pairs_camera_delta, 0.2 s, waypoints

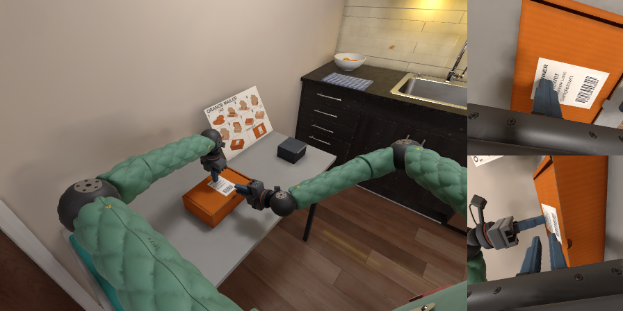R 20 136 973, -73 -16 66, 23 86 46, 14. L -81 104 1054, 4 80 60, 77 36 -53, 0. Base. Camera 816, -4 -79 -61

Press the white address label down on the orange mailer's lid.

R: position x=+22 y=-9 z=-31 rotation rx=+0.0 ry=+0.0 rz=+0.0 | L: position x=+14 y=-1 z=-15 rotation rx=+0.1 ry=+0.0 rz=-0.1 | base forward=+0 left=+0 turn_left=+0.0
